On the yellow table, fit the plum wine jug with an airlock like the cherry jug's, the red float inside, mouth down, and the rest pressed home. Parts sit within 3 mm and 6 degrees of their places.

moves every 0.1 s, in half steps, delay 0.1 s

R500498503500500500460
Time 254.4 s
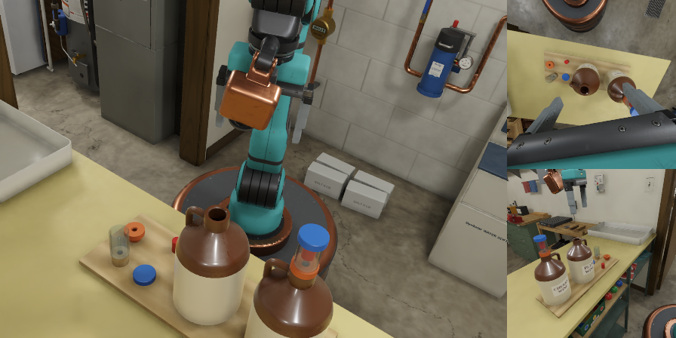C537 R517600407500600500598500482110

R494506509
R483516517496502501500
R464538532490502502500
R445558544486504503500
R427578555483506503500
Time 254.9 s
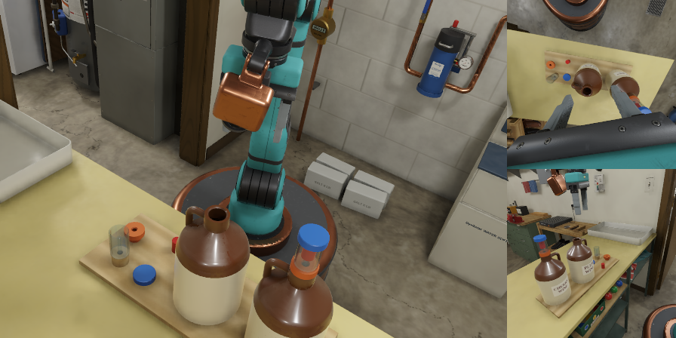C537 R514603410500600498598500481070

R417590559479508504500
R413600558475510506500
R412602556473510507500
R411606553472510509500
R413608549469512509500
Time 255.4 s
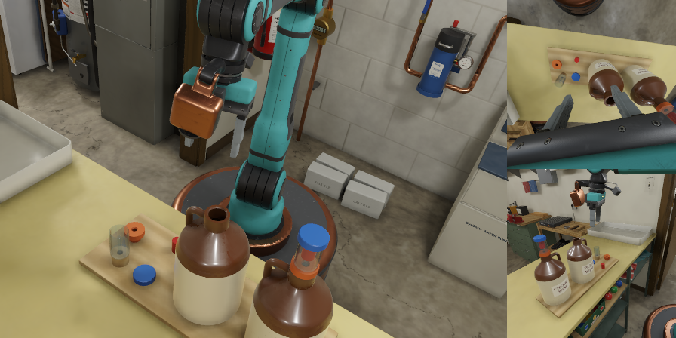C537 R499622420496599483597499476070

R414612545468512510500
R414612542465512513500
R414614536463514515500
R414614533461514515500
R415616529461514515500
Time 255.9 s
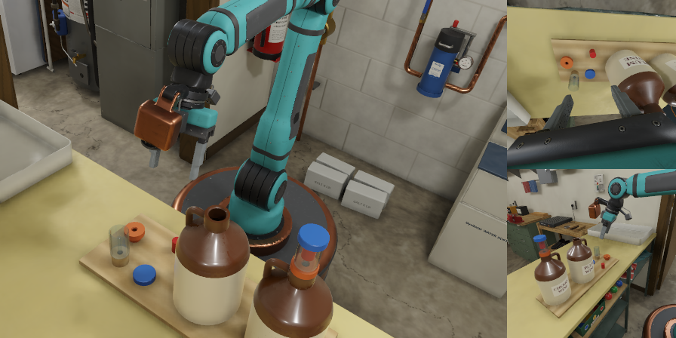C537 R482644428488592463595500468070

R417616528459516516500
R424608515465514516500
R432598498472512514500
R448576485480508512500
R462556476
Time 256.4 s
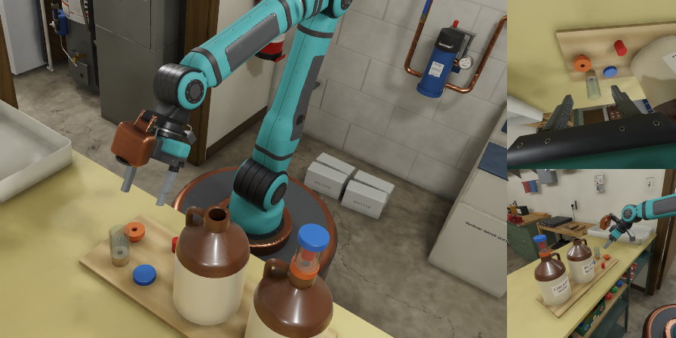C537 R467665431476579444592500460070

R477532480
R490514487
hold
hold
hold
hold
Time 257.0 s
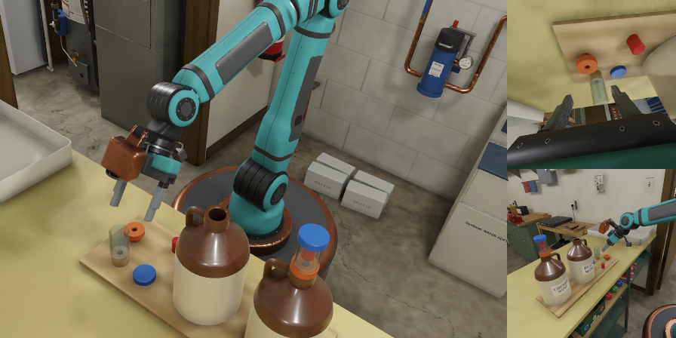C537 R463671428473577442591500459070

hold
hold
hold
R500496503
hold
hold
R501496501
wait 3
R500506489
R500514475499500499500
R497526455
R494534443
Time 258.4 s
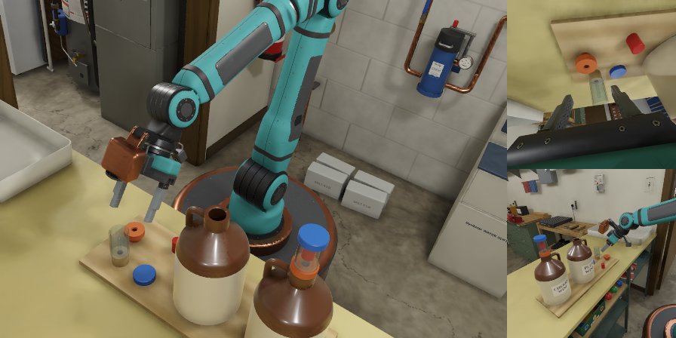C537 R463671427473577442591500459070

R488538438
R487540442
R485534452
R488526466
R491514480
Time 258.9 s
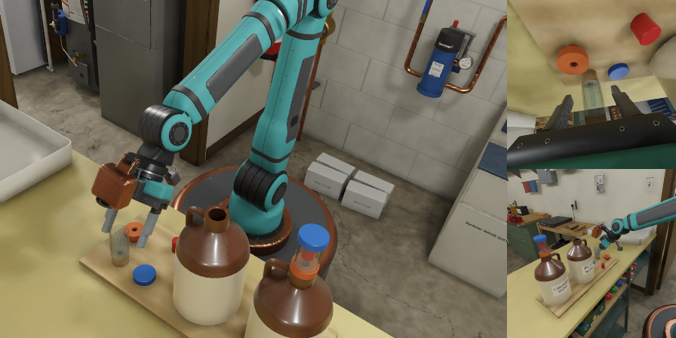C537 R461679415474577442591500459070

R497506492
hold
R501498501499502501462
hold
hold
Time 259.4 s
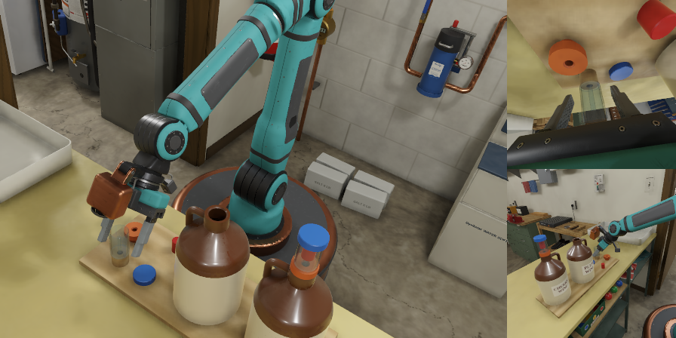C537 R460681413474577441591500459057

R501496501500500500500
hold
R501496501500500500493
R501498501500500500504
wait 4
R501480501
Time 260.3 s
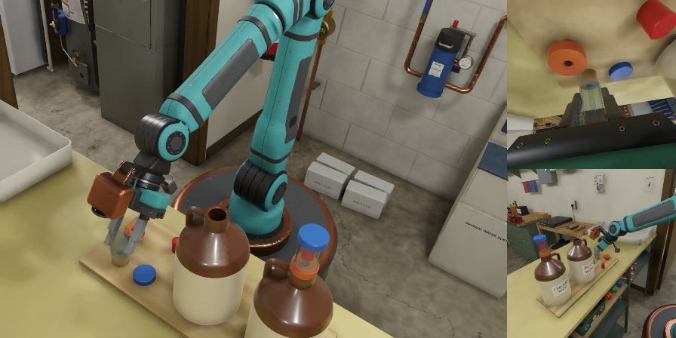C537 R460681413473576441591500458036

R500462503
R501440507
R504428518500504500500
R513430547500510500500
R522442578500518500500
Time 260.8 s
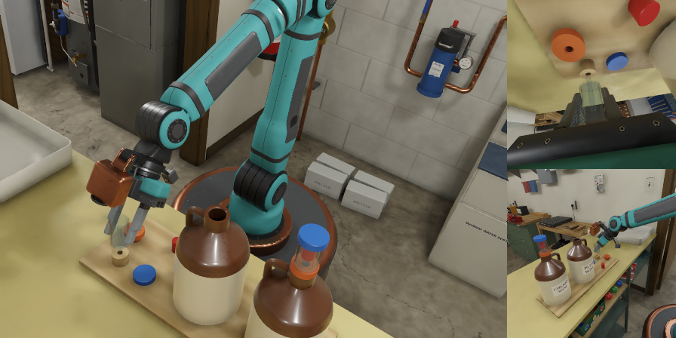C537 R460673414473577442591500457036

R524472590500522500500
R521504585500520500500
R513528558500514500500
R507534532
R503524514500504500500
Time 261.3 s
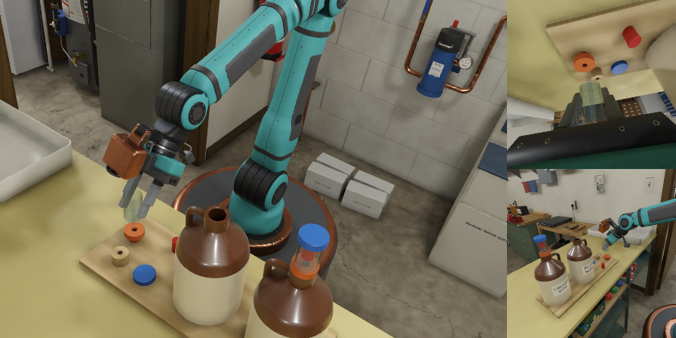C537 R464670428466576445585499447036

hold
hold
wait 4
R500508503
R500518503
R500528503
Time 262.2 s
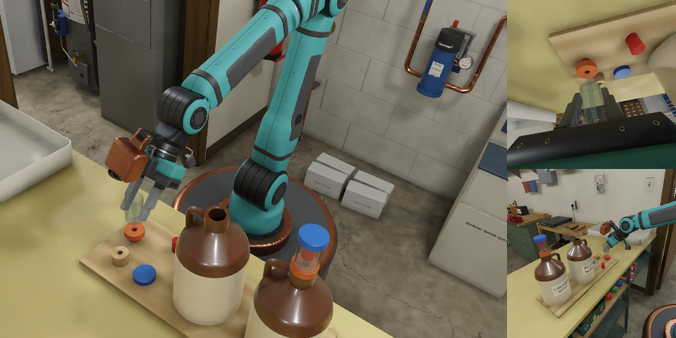C537 R464673429466576445584500446036

R500532503
R500534503
R500532500
R499530499501500499500
R499530496504500499500
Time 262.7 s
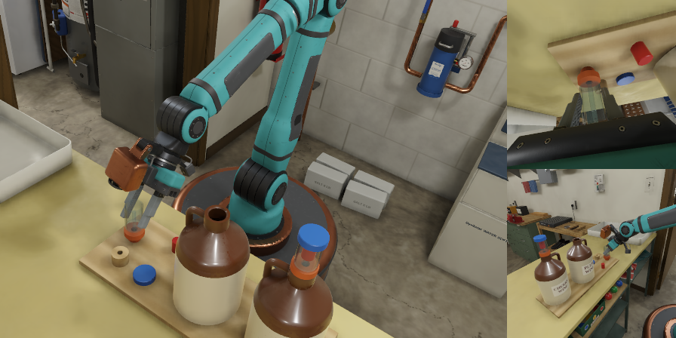C537 R464679429466576445584500446036

R497530497506500497500
R497536494
hold
hold
hold
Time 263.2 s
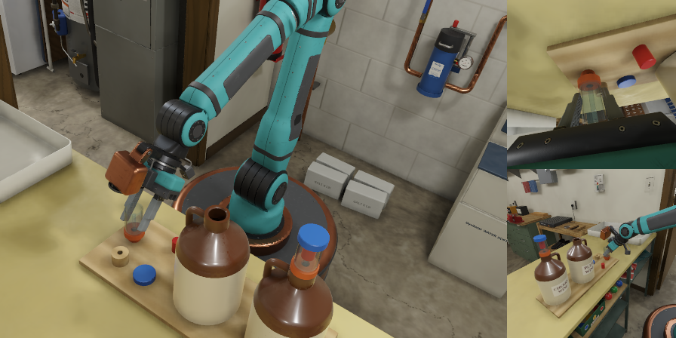C537 R464680429465577446584500446037

R499516499503500497500
R501498504500500500500
R501480504
R503458503
R507420499500498500500
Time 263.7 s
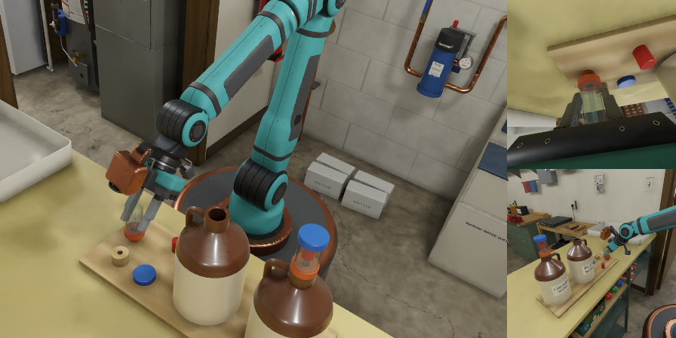C537 R464680429465577446584500446036

R516390496
R527368487499494499500
R538360478499492499500
R549360470500488500500
R553362465500488500500
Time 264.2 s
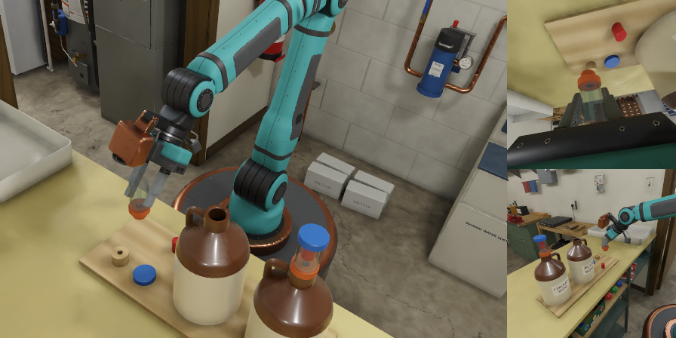C537 R468659427467577445586500449036

R560364461499488501500
R565368457497488500500
R570372451499488499500
R574380444499486499500
R583392435499486499500
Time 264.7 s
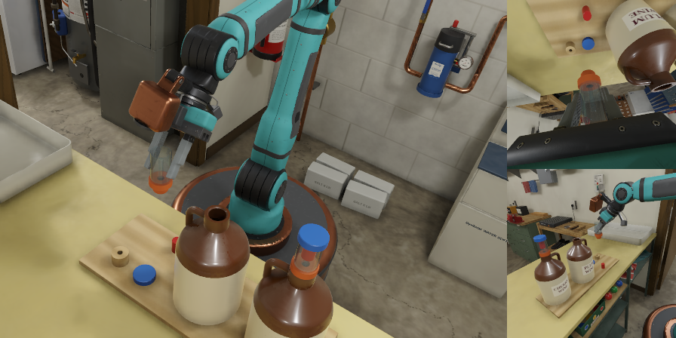C537 R480633418472577442590500456036

R588406427500486500500
R597426418500488500500
R599450413500490500500
R591478418499492499500
R577502433499492499500
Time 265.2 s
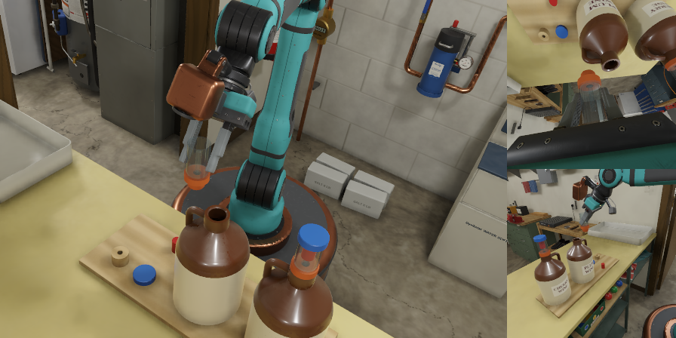C537 R497618403476577441593500463036

R552520456
R529528476
R513524490
hold
R501504501
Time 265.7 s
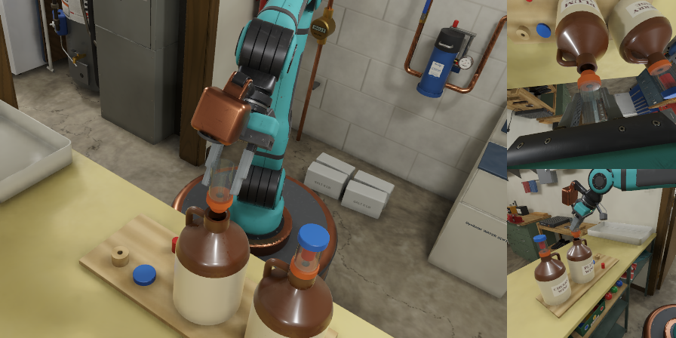C537 R505622395478577440594500466036

hold
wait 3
R500506503499500501500
R499516501500500503500
R499524501
R500528500500500503500
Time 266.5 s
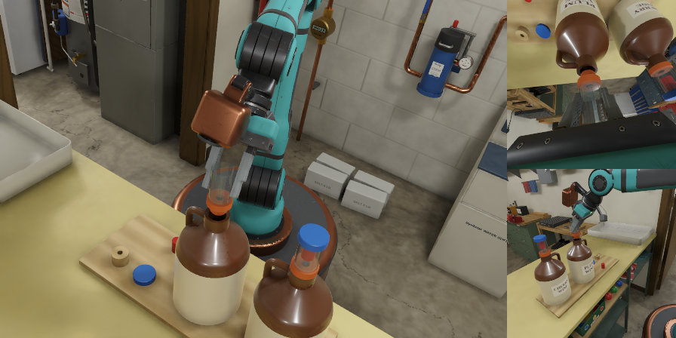C537 R505623395478576439594500466036

R500530500
R500530500501500501500
R499528499503500500500
R499526496504500499500
R497532494507500499500
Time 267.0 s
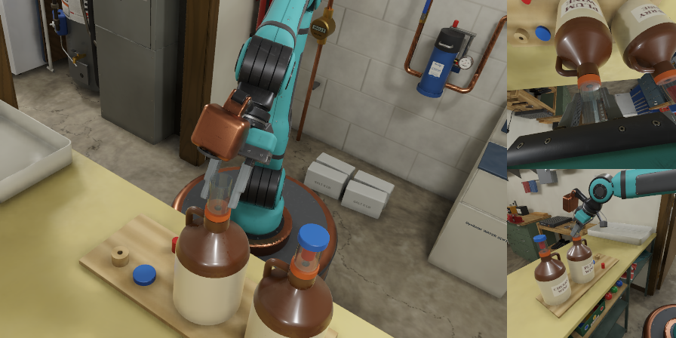C537 R505628395477576439594501466036

R497540492508500497500
hold
hold
hold
hold
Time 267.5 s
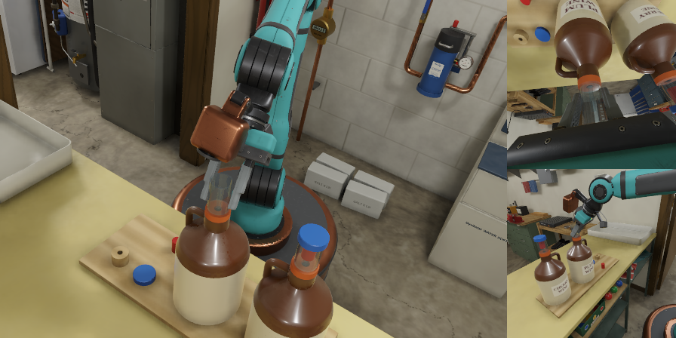C537 R505629395478577440594501466037

hold
R499524496504500499500
R499512499503500500500
R500502500501500501500
R500494503499500501500
R500492503
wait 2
R500492503499502501526
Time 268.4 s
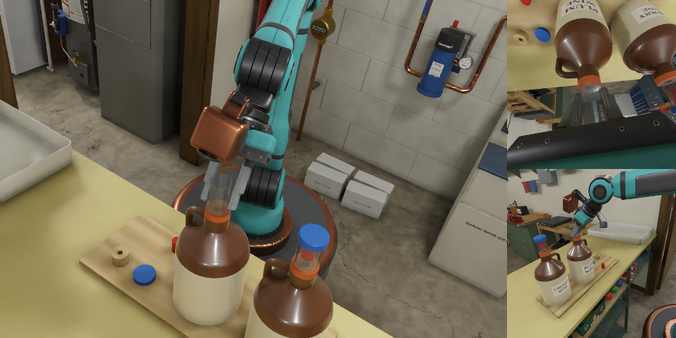C537 R505629395478577440594501466036

hold
hold
hold
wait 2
R507498518
R513500538500500500482
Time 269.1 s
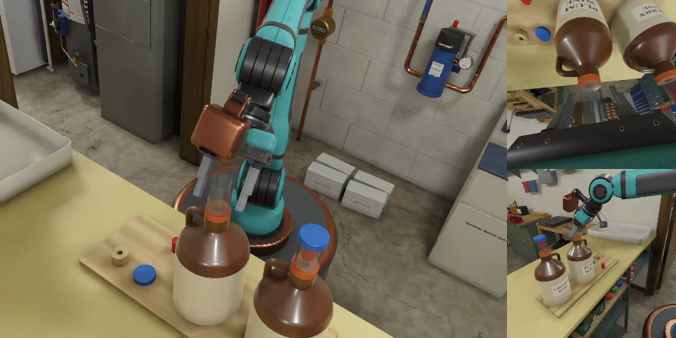C537 R505628395477576440594501465062

R523508570
R529520596
R527544613500504500500
R515566616501508499500
R497590609501512499500
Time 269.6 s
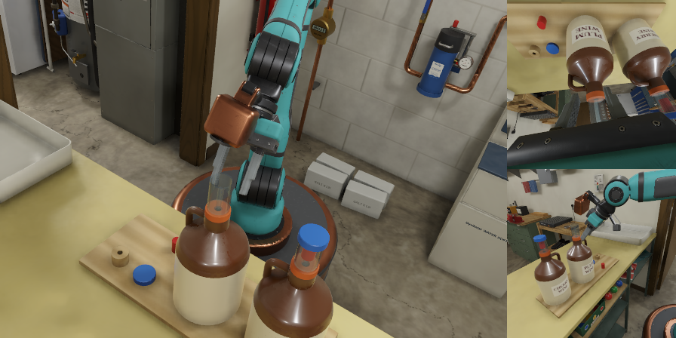C537 R509632410476576440593501464044

R478604596503516497500
R461614582504520499500
R448618573506522497500
R440620561504522499500
R436618552503522497500
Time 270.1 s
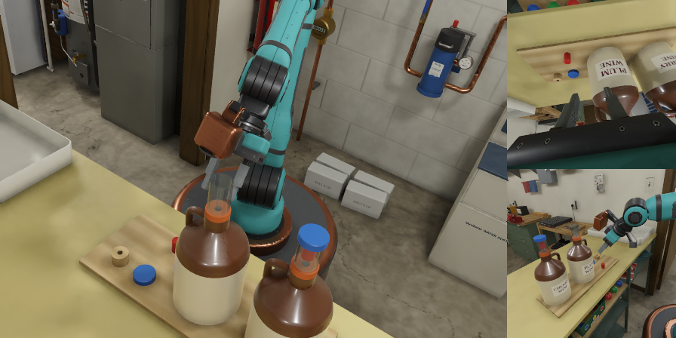C537 R504653427471577444589500454044

R438608535503520497500
R446592518503516497500
R458570500
R470548490503506500500
R484526490
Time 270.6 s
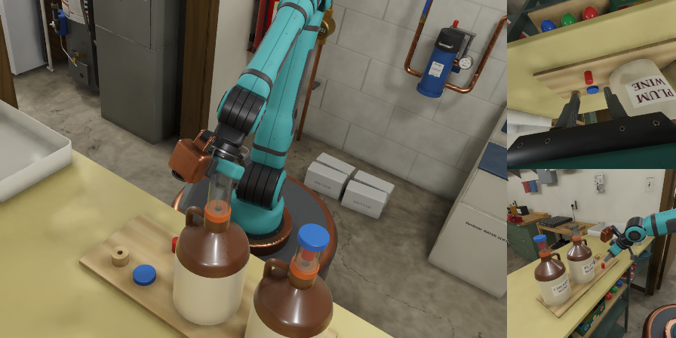C537 R493672432466579449583499444044

hold
hold
R499498501
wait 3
R494508492
R487522482
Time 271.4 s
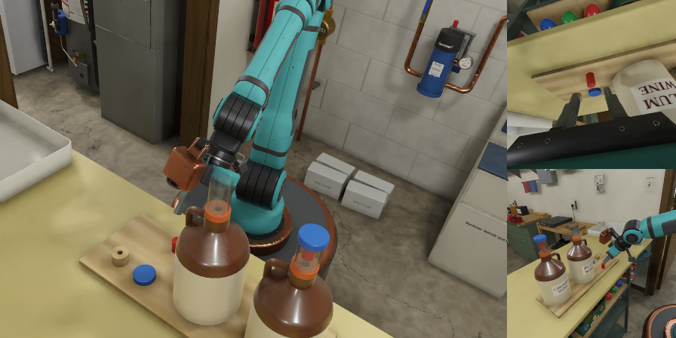C537 R492675430466579450583500444044

R478536471
R473544465
R476542468
R481534473
R490520485
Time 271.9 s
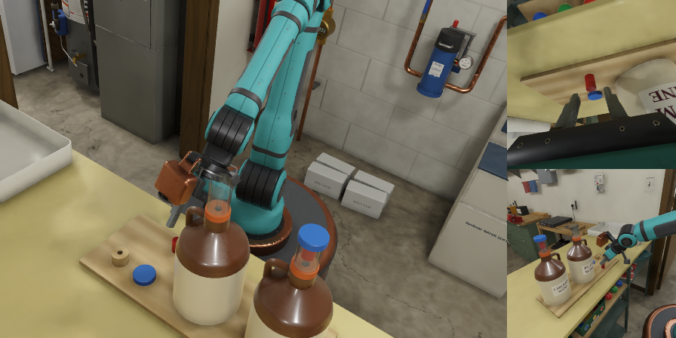C537 R488681425466579450583500444044

R494508494
hold
R499498501499500501475
hold
hold
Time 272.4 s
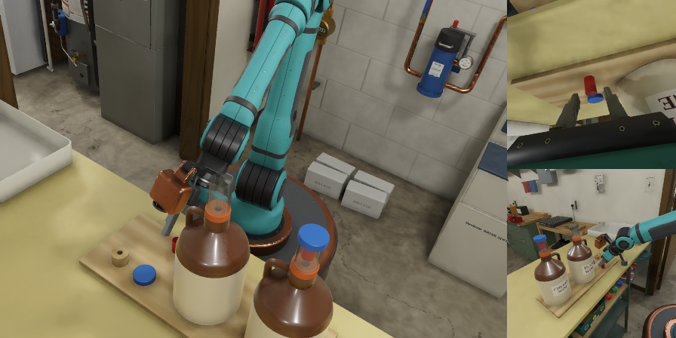C537 R486684423465579450583500444044

R501498501
R501498501500500500497
hold
hold
R501498501500500500496
R501498501499500499508
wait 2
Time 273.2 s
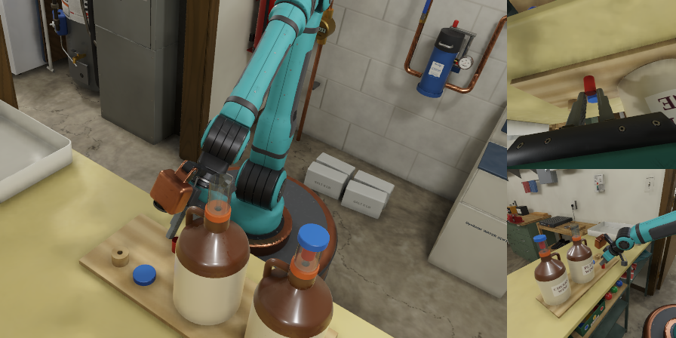C537 R486684423465579449583500444020

R500498503500500500500
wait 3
R499482501
R497460506
R492428514
R488402524500498500500
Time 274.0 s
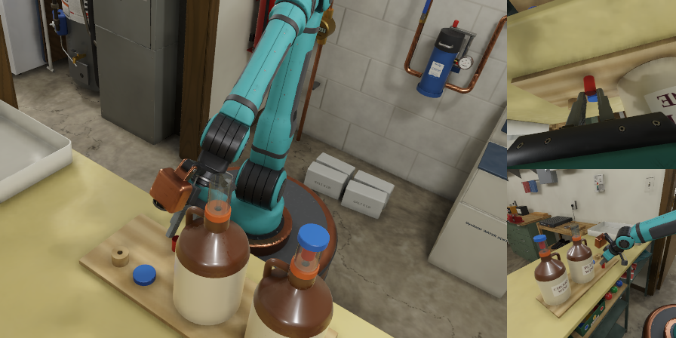C537 R486682423466579449583500444020

R483380531
R483368534500496500500
R488362527500494500500
R492356517500492500500
R501356501500490500500
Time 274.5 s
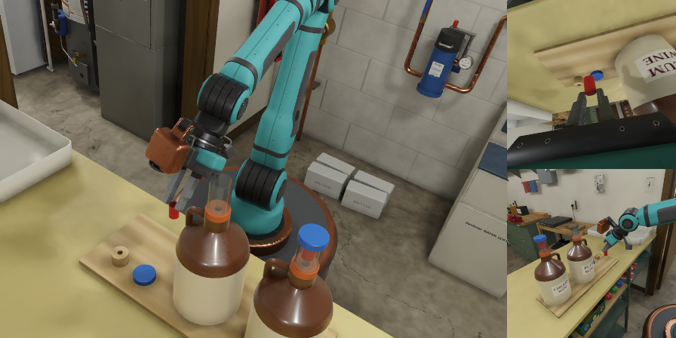C537 R484660428467579449584500445020

R510356490500490500500
R521362473499490501500
R531366457499488501500
R540376442499488501500
R547384429500486500500
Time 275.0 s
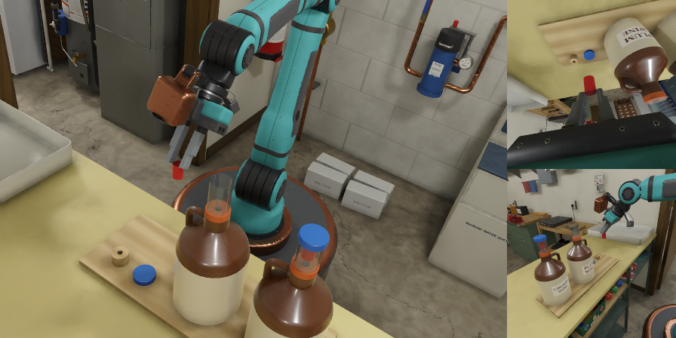C537 R485634426470579447587500451020

R554394419500486500500
R557402410499486499500
R561414406499486499500
R563424405499486499500
R558440412499488499500
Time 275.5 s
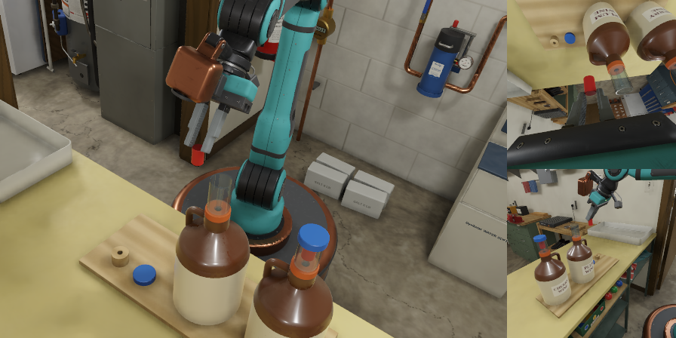C537 R495613410474579444591500459020

R551458422499490499500
R539482446499492499500
R524504467
R511510486
hold
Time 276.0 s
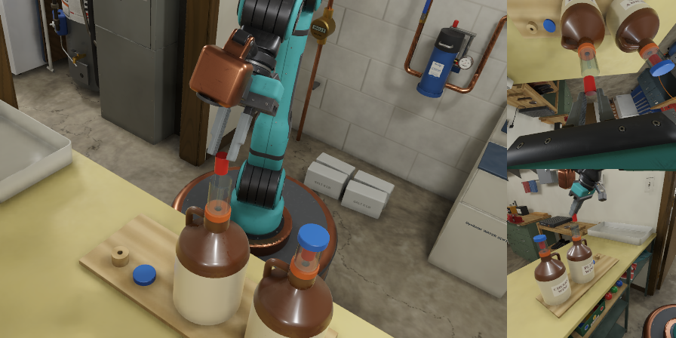C537 R504606396479579443594500465020

hold
hold
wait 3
R501510501
R501520501
R501532501
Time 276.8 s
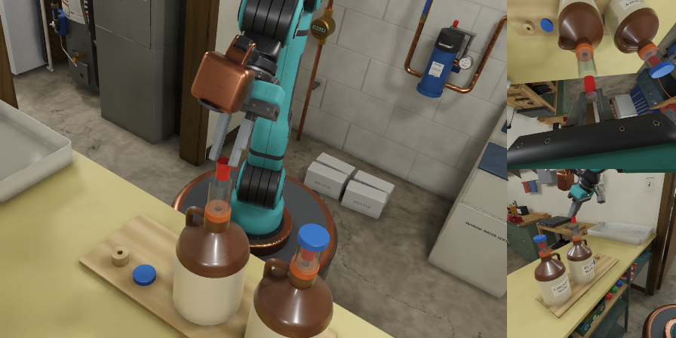C537 R505607395479579442594499465020

R500534503
R500534503
R500528503
hold
R501508501500500500514
